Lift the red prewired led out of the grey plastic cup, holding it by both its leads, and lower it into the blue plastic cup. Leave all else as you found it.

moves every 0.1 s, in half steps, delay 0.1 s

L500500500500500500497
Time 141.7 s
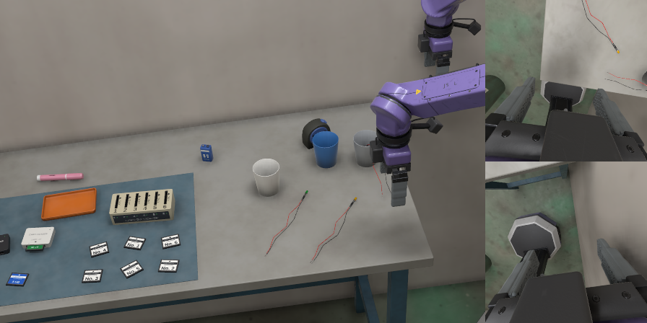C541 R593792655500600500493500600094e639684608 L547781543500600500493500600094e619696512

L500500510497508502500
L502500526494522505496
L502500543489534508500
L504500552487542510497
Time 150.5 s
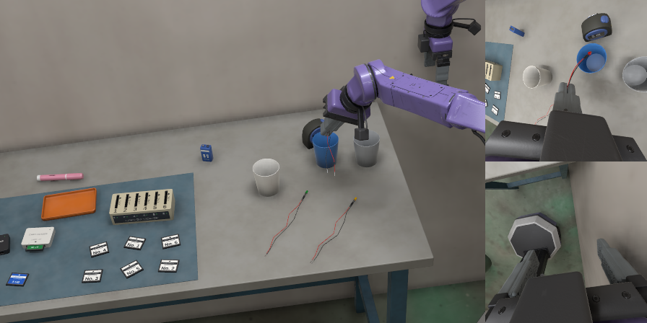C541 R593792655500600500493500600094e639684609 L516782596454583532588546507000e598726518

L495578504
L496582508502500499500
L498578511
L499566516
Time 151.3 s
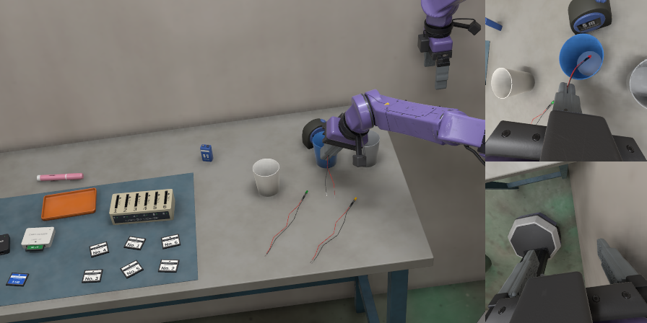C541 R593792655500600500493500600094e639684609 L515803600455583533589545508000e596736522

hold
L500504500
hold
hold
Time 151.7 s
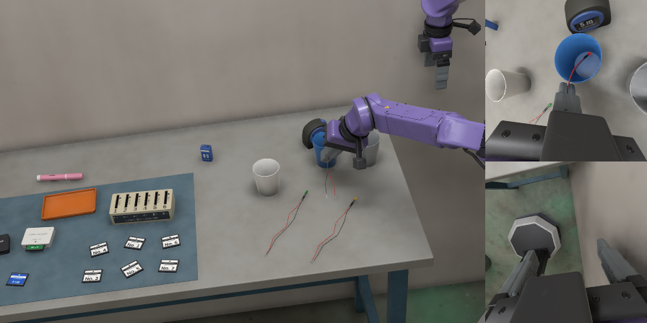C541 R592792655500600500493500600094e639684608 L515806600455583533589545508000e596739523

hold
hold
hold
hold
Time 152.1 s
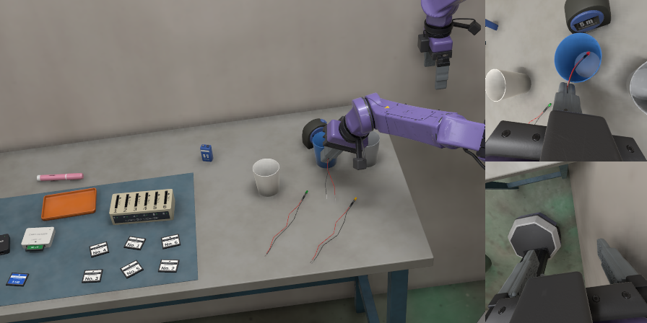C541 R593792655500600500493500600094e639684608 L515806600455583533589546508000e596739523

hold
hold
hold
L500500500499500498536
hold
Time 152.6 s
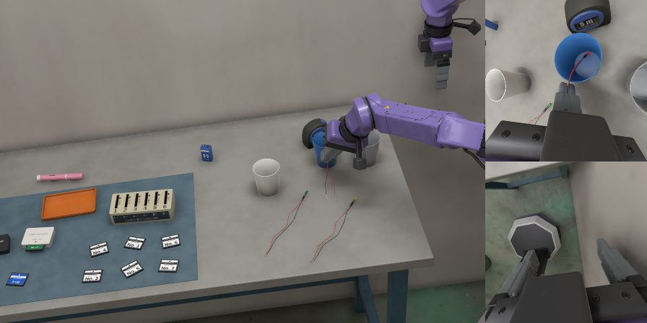C541 R593792655500600500493500600094e639684608 L515806600455583533589546508000e596739523

hold
hold
L504492499500500500506
L514474492
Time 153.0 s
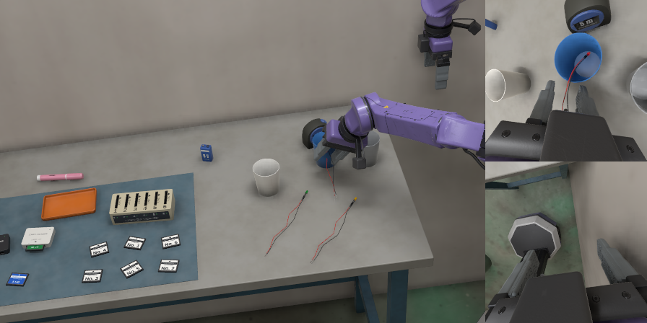C541 R593792655500600500493500600094e639684608 L515806600455583532589545507042e596739524

L521450484500500500510
L529424478
L530408477500500500508
L528404481
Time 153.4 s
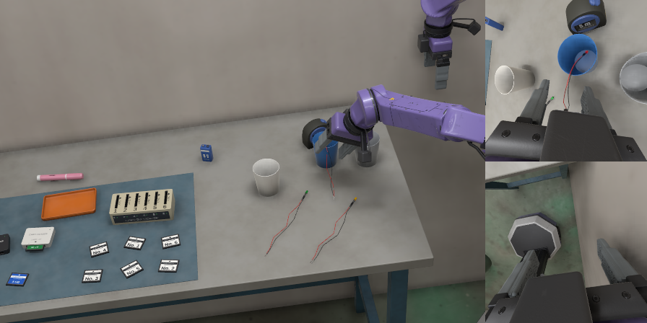C541 R592792655500600500493500600094e639684609 L519797598455583532589545508060e597732520

L522416486e514452469
L514446492
L506472495
hold
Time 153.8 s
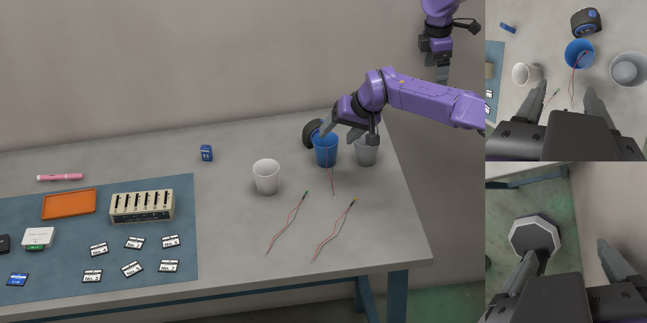C541 R593792655500600500493500600094e639684609 L522785596455583532589545508060e599723515

hold
hold
hold
hold
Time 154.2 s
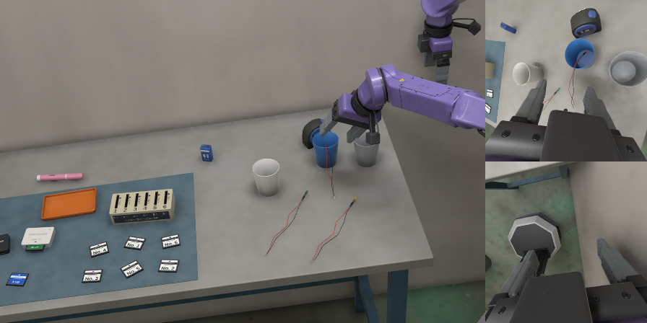C541 R593792655500600500493500600094e639684608 L522784596455583532589545507060e599722514

hold
hold
hold
hold
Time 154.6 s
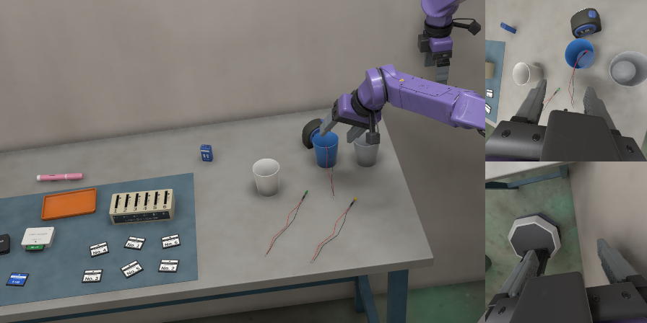C541 R593792655500600500493500600094e639684608 L522784595455583532589545507060e599722514

hold
hold
hold
hold
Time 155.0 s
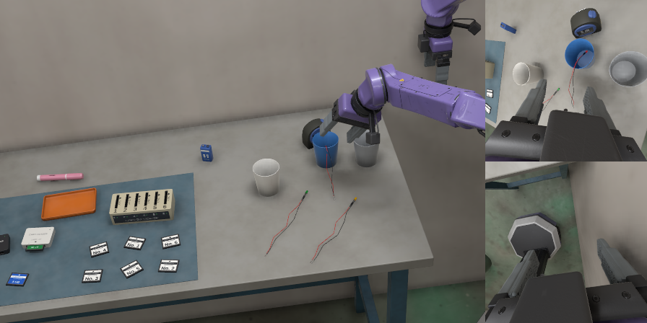C541 R593792655500600500493500600094e639684608 L522784596455583532589545507060e599722514

done
